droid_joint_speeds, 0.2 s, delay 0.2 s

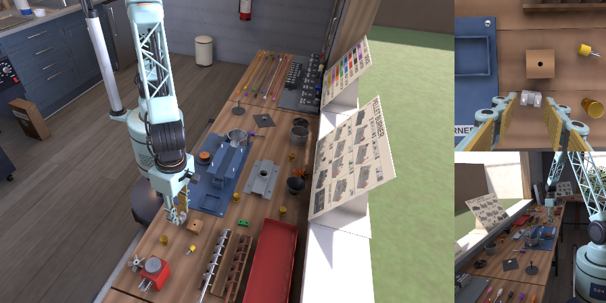R joints 145 30 114 0 36 -46, -526 -388 42, 0 0 -100, -99 16 0, 46. Torso joints 22. Base. Camera -1009 -691 823, 72 20 -66, 30 -95 3

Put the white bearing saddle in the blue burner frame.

[0.00, 0.00, 0.00, 0.00, 0.00, 0.00, 0.74, 0.000, 0.000, 0.000, 0.00]
